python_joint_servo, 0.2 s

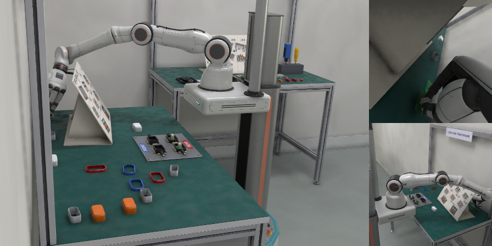R joints 27 75 38 24 90 -168, 805 -181 846, 39 10 -92, 1 99 11, 0, tips 21 51 177, 23 81 178, 9 62 98, -14 57 88, -30 57 79. Torso joints 568. Base. Camera 858 1889 1459, -31 -90 -31, -95 31 4
arm.servo_j([0.473, 1.314, 0.671, 0.411, 1.576, -2.924])
arm.gripper.move(0.000)
arm.move_thumb(0.021, 0.051, 0.177)
arm.move_index(0.023, 0.081, 0.178)
arm.move_middle(0.009, 0.062, 0.098)
arm.move_ring(-0.014, 0.057, 0.088)
arm.move_little(-0.030, 0.057, 0.079)
torso.move(0.568)
base.move(0.000, 0.000, 0.000)

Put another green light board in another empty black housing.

arm.servo_j([0.472, 1.201, 0.770, 0.437, 1.533, -2.816])
arm.move_thumb(0.022, 0.064, 0.173)
arm.move_index(0.024, 0.068, 0.174)
arm.move_middle(0.009, 0.062, 0.094)
arm.move_ring(-0.014, 0.058, 0.084)
arm.move_little(-0.030, 0.058, 0.076)
